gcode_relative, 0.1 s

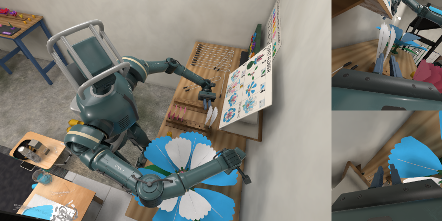R 645 -57 1044, 27 38 -89, -47 -75 -46, 20. L 485 317 920, 20 -98 -2, -97 -20 15, 17. Base. Camera 453 -434 1877, -19 56 -81, 96 28 -3

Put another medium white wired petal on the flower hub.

T2 G91 G1 X0.3 Y-0.5 Z-0.9
